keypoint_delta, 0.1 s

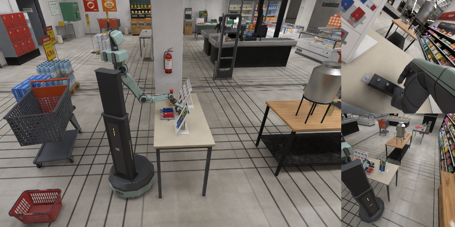R 112 1241 2053, 0 100 0, 100 0 -9, 6, tips 22 38 129, 24 74 130, 8 52 89, -13 48 79. Base. Camera 2133, 0 52 85, 100 0 0

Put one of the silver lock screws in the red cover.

R500509499505499500496499501t500500500i500500500m500500500r500500500 B500500500
